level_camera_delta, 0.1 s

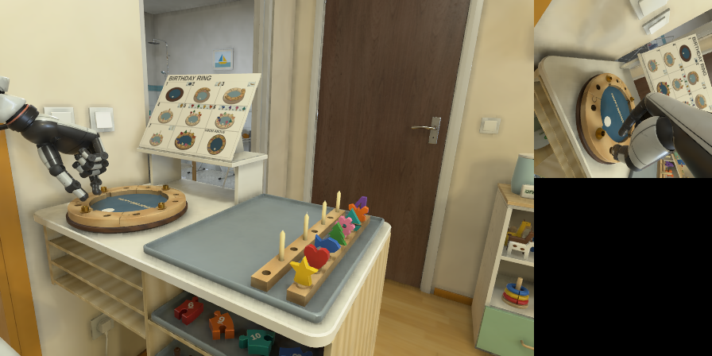R -432 226 730, 45 89 -10, 23 -1 97, 8, tips 21 45 177, 22 88 178, 9 62 104, -14 57 92, -31 56 84. Base. Camera 326, 1 24 97, 100 -4 0

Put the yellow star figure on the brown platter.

R546487476501504504499t500500500i500500500m500500501r500500501l501499501 B500500500
